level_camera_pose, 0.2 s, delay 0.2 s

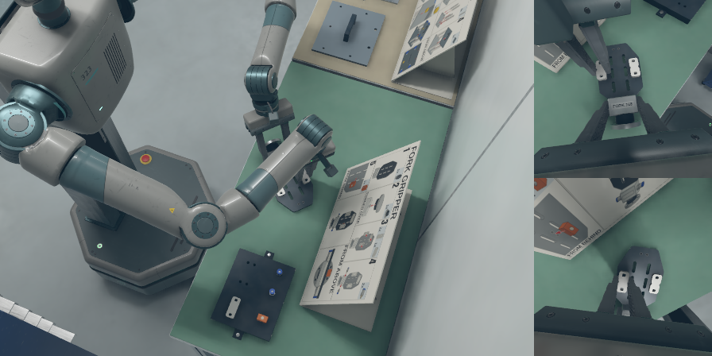R 93 1372 665, -4 100 7, -90 0 -43, 21. L 20 1381 728, 17 92 -36, -90 0 -43, 60. Base. Camera 1415, -1 90 43, 100 1 0
R523843416496600507410500457021 L505845432517592464410500457060 B500500500

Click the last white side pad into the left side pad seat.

R523849417497600507410500457000 L505845432517592464410500457050
